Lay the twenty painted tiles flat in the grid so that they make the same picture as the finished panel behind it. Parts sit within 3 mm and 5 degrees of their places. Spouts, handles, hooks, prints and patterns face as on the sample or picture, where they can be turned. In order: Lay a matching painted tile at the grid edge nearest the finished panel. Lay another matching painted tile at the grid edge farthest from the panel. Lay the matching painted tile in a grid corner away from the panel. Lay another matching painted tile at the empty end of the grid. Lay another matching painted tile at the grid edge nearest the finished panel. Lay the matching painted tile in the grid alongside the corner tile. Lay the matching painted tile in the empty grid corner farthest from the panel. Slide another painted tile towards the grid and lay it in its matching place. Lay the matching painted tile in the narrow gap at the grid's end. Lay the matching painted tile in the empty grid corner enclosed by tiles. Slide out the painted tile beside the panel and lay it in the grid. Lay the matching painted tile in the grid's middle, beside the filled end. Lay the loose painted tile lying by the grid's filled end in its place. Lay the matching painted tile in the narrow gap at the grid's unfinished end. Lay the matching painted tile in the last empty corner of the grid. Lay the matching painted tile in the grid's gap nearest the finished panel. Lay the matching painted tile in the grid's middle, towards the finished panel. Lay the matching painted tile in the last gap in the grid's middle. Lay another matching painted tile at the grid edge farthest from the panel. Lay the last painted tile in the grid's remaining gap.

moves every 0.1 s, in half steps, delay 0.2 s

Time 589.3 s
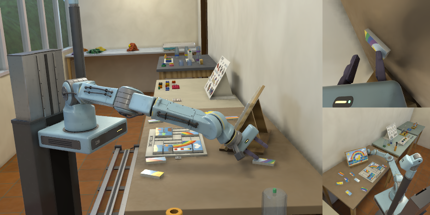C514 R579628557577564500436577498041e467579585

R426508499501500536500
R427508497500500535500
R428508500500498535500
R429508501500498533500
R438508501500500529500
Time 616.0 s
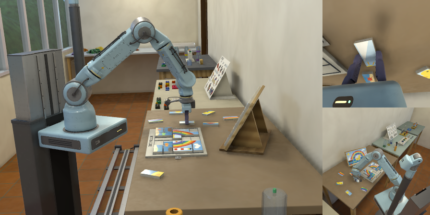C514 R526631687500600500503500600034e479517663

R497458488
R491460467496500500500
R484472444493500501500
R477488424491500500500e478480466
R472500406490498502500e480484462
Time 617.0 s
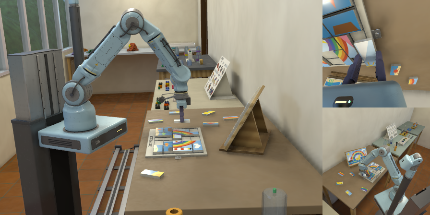C514 R518622660500599489502511599034e468507653

R500508496
R500504500
hold
hold
hold
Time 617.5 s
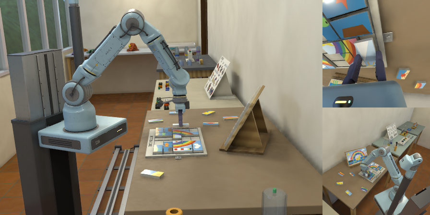C514 R517624656500599487502513599034e469508652

R500506500
R499514502
R499516502
R499514502
R500510500
R500506500
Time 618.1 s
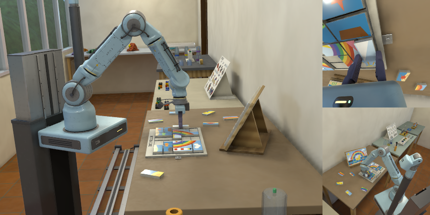C514 R517627656500599487502513599034e471510653

R500504500
hold
hold
R500502500500500500510
R500502500500500500507
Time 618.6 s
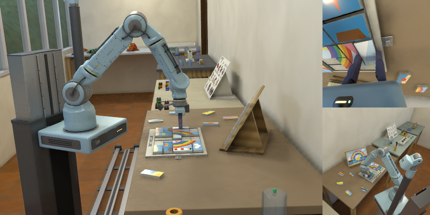C514 R517629656500599487502513599034e472511653

hold
hold
R500498500
R502488501
R501476503
R500466509
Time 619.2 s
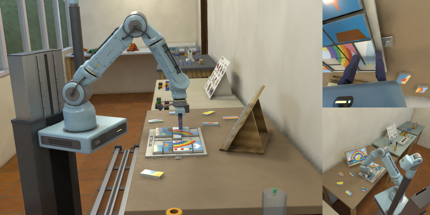C514 R517629656500599487502513599041e472511653

R499466517
R498476543502500501500
R498490572504502500500
R500498597504502500500
R498500616504502500500
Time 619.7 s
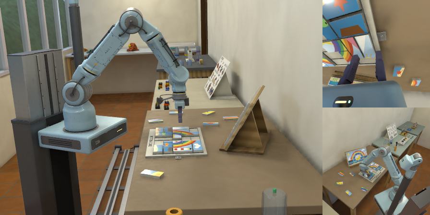C514 R517621661500599488502512599041e468507655

R498500624506502501500
R499500623507502499500
R498500624507502499500
R498500626506502501500
R498500624506502501500
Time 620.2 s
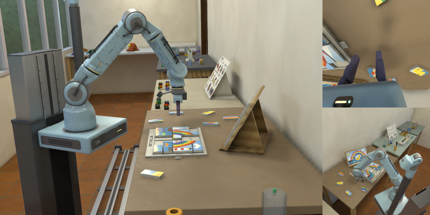C514 R516621692500600493504507600041e469508670

R498502620505502498500
R498508611504502500500
R499516594504502500500
R501520562
R500520539503500499500
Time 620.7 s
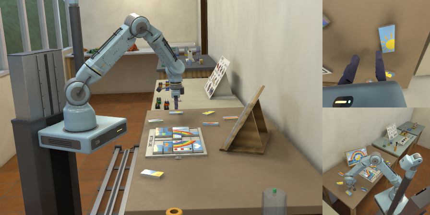C514 R515621725500600498506502600041e471514687

R501518516
R501510503e509508495
R498506499
hold
R500500500
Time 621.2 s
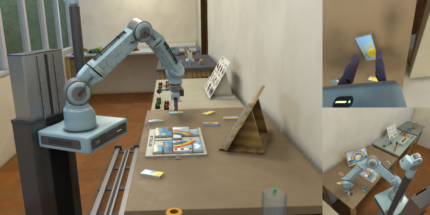C514 R515626735501600500507500600041e474519693

hold
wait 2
R500508500
R498516499
R498520499
R500516500
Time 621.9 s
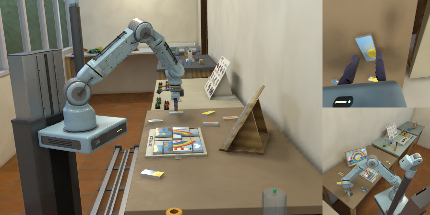C514 R515627735501600500507500600041e474519692

R500512500
R500506500500500500486
hold
hold
hold
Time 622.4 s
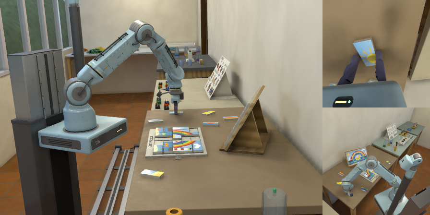C514 R515631735501600500507500600040e476521693

hold
hold
R500498500500500500490
R500490500
R500478500
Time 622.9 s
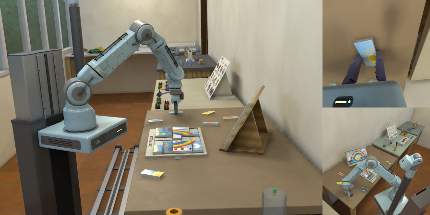C514 R515631735501600500507500600034e476521693

R500464496500498500500
R502456486502492501500
R506460459502478501500
R509470427502462501500
R511484398506444501500
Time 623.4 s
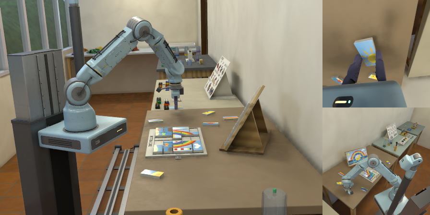C514 R515622732501600501501499600034e473517690

R512494376506432501500
R514500363505428502500
R516498364505428504500
R517498365505428504500
R516500369503430503500
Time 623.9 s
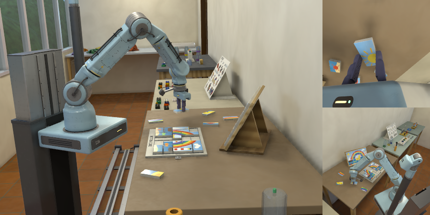C514 R519620701498600504447495585034e474512665

R516500369503432503500
R518500368503430503500
R520504373503434503500
R520510379501438503500
R516514406501450503500
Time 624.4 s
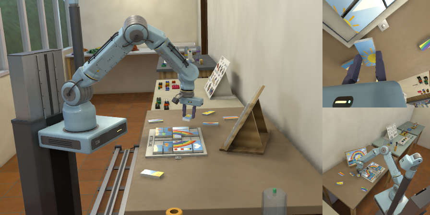C514 R524619665491600503407490535034e473516636

R510516439501468503500
R504514471499484502500
R502510490
R501506498500498500500
hold
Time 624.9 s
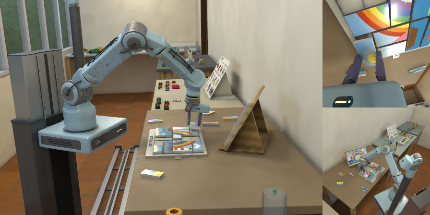C514 R527623646488599500401488503034e473522624

hold
hold
R501506503500498500500
R501512503
R499514502
R499512502e503510493
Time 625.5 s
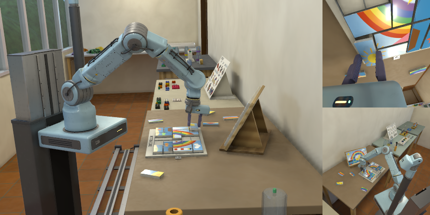C514 R527625646488599500401488502034e473523624

R500510500
R501506498
R500504500
R500506500
hold
hold
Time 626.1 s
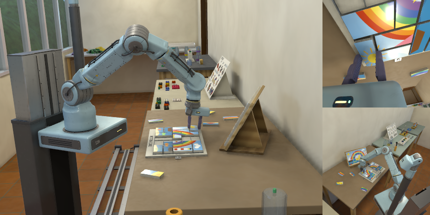C514 R527627647488599501401488501034e474525623

R498502499
R499498497
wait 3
R500502500
R500504500
R500504500
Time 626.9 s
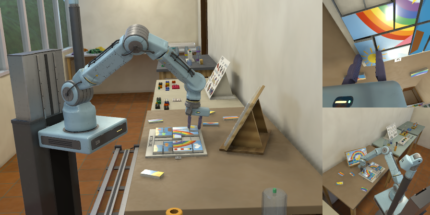C514 R527627646488599500401488502034e474525623

R500504500
hold
hold
R500500500
hold
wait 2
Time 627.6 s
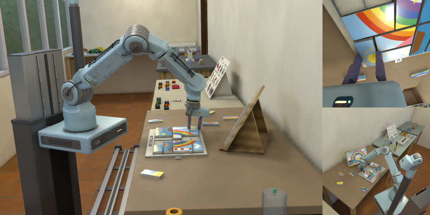C514 R527627646488599500401488502034e475525623

R500500500500500500510
R500500500500500500507
hold
hold
R500496500
R498486499
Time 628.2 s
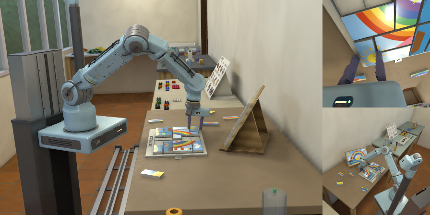C514 R527627646488599500401488502041e475525623

R499474502500502500500
R504466506498506499500
R518468519497516497500
R539482544498532495500
R562494568496552494500
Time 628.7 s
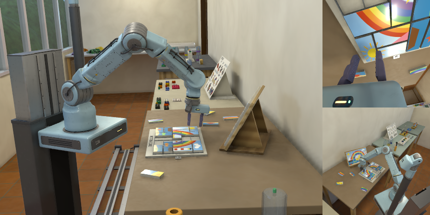C514 R527622647488599500401488504041e473522624

R581502587494568493500
R591502599494576489500
R599502602495580487500
R601502601499582488500e553554592
R602504599500582489500e550566593
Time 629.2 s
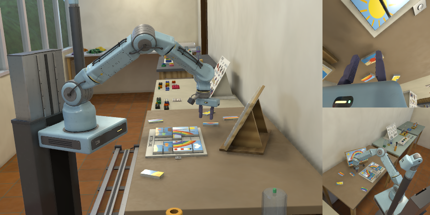C514 R545620666496600500415496553041e482526641

R597508590500576489500e544574592
R583510579502566490500
R570516563503556493500
R553518544503540493500
R533522528502524495500
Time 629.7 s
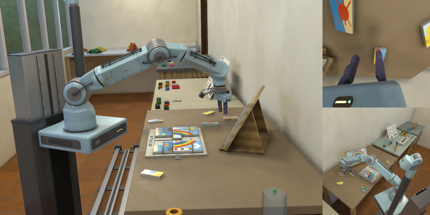C514 R570621692506600500471501596041e495544666

R515516511501512498500
R505512504
hold
hold
hold
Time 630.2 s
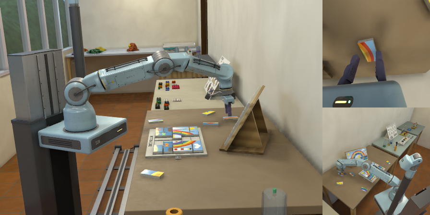C514 R578626699509600500493500600041e498557675

hold
R500510500
R500520500500502500500
R500524500
R500518500
R500512500
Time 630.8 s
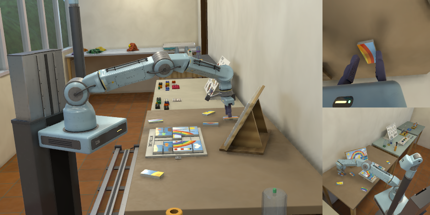C514 R578628699509600500493500600041e498558675

R500506500501500498486
hold
R500500500500500500500
R500500500
hold
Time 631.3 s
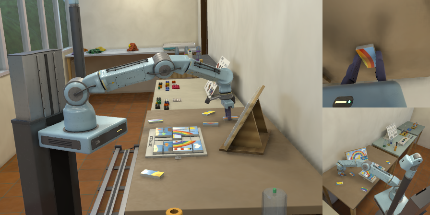C514 R578631699510600501493500600035e499559674

hold
R500498500500500500490
R500488500
R500476500
R498464495500502500500
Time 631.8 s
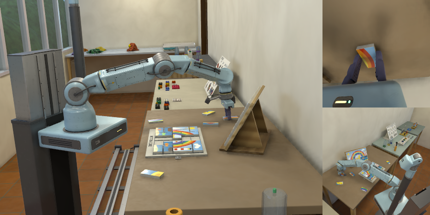C514 R578631699509600501493500600034e499559675

R494456489500508500500
R482458468500520500500
R469468447499534502500
R456482423499548502500
R447494408500558500500
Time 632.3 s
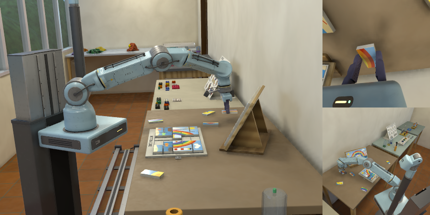C514 R577622696510600500501500600034e496550672

R443500397500564500500
R441500394500566500500e466440445
R441500394499564502500
R439498393499564502500
R439498393500566500500
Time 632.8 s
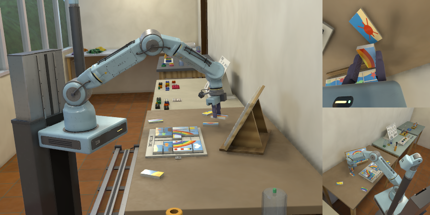C514 R561620667508600495558500582034e488531658

R436500390500568500500
R438502390502566501500
R439502393502562501500
R442506401499558502500
R450512416499550502500
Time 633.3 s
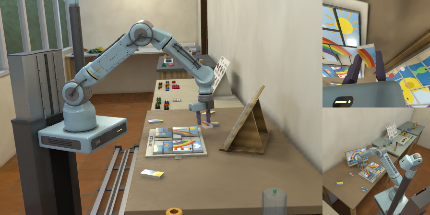C514 R544620637504600492595499532034e479520647

R467518443500534500500
R480518467500518500500
R492514488
R497510497499502502500
hold
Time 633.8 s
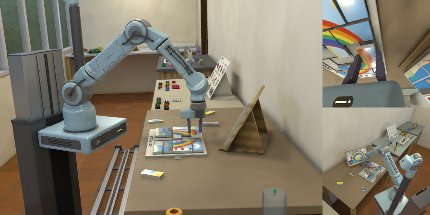C514 R535624620501600492600499499034e476518640

hold
hold
R502508501
R502514501
R503516499
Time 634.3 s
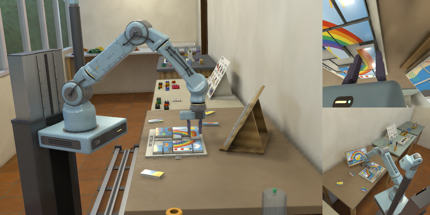C514 R534625620500600491600500498034e476519640

R501512498e504508491
R500510500
R499508502
hold
R500504500
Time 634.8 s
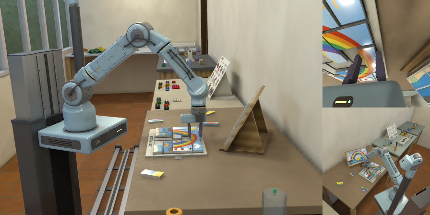C514 R535628620500600491600500498034e478521639

hold
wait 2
R500502500501500498510
R500502500501500498507
R500502500500500500500
hold
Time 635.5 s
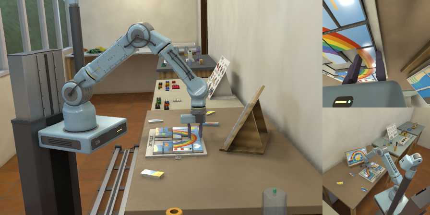C514 R535629620500600491600499498035e478521639

R502492501
R502480501
R500468504500502500500
R496462509500504500500
R484468526501514498500
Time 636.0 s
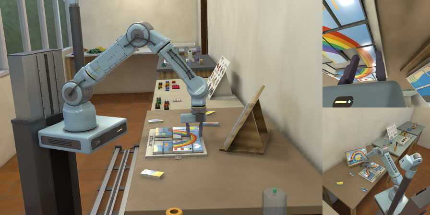C514 R535628620500600491600499498041e477520639

R467482549501528498500
R448494575503542497500
R435498596504554495500
R428498606503560497500
R425498611503562497500
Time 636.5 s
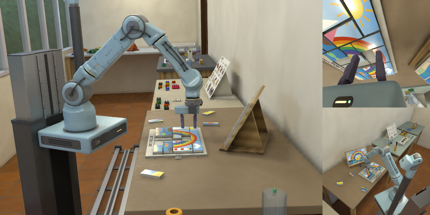C514 R528621631501600493598498478041e472512647

R424500610503562497500
R421500611505562498500e461470572
R420500613505562498500e457474571
R421502611504562500500e456478572
R422506609504560500500e460486574
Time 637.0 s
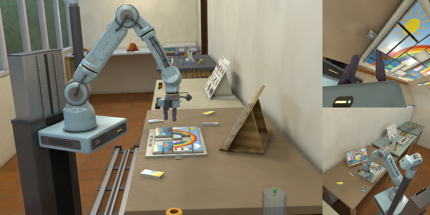C514 R507621661501600496569497428041e462502669

R432514597503554499500e467494573
R449518574502540501500e479504565
R468520547502524501500e494510548
R483520523502512501500e503510528
R494514508e507510514
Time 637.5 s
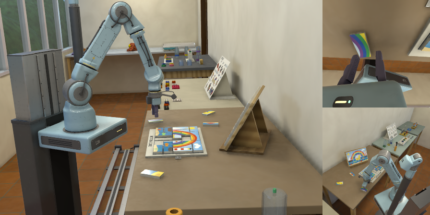C514 R488623688501600499525499403041e452499688

R500508500e506506507
Re502502505
R500502500500500500500
hold
hold
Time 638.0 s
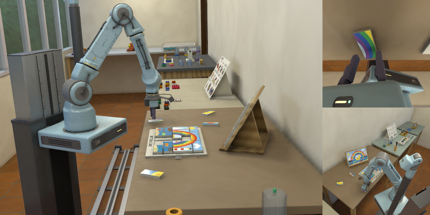C514 R486627691500600500520500402041e453501693

R501508498
R501516498
R500518500
R500514500
R500510500
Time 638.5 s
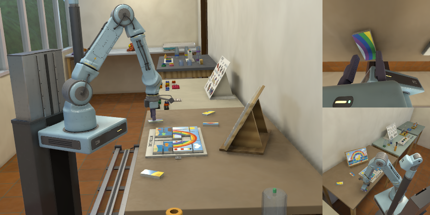C514 R486628691500600500520500402041e455502693

R500506500500500500486
hold
hold
hold
hold
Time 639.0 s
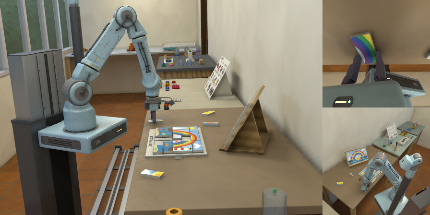C514 R486631691500600500520500402035e457504693

hold
R500498500500500500490
R500488500
R500476500
R502464496500498500500
R508458486500494500500
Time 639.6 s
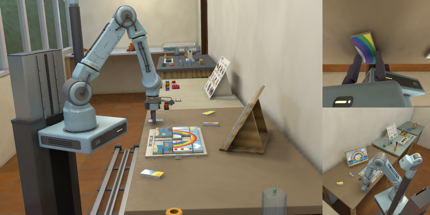C514 R486630691500600500520500402034e456503693

R520460461498480499500
R534470434496468498500
R549484406496454498500
R560496387496444498500
R565500376495438498500
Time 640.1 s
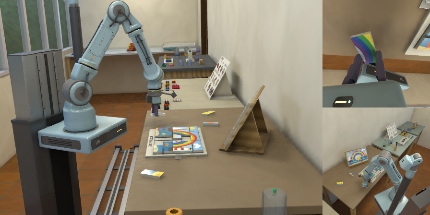C514 R490620682501600499533498406034e450498688

R563500375495436498500
R561498380495436496500
R562500379496436494500
R561500380496438494500
R558502381498438495500
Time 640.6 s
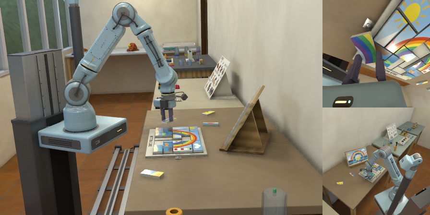C514 R507619650505600496579493439034e461501665

R554506391498442495500
R545510406498452495500
R530514439500468496500
R516516465499480497500
R506512487
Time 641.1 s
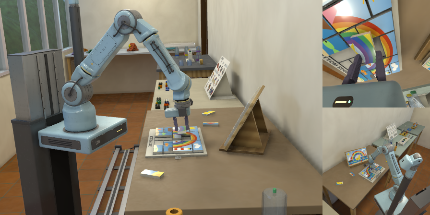C514 R522621620512599498599488489034e466508639

R503506499
R500504500500500500500
hold
hold
hold
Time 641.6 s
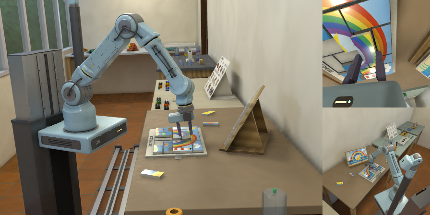C514 R525623615513599499599487498034e467512634

R500506500
R502512501
R502514501
R500512500
R500508500
R500506500
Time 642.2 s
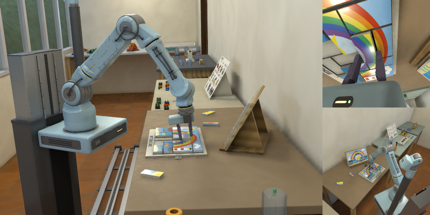C514 R525626615513599499599487498034e469513634

R500504500
hold
hold
hold
R500500500500500500510
R500500500500500500507
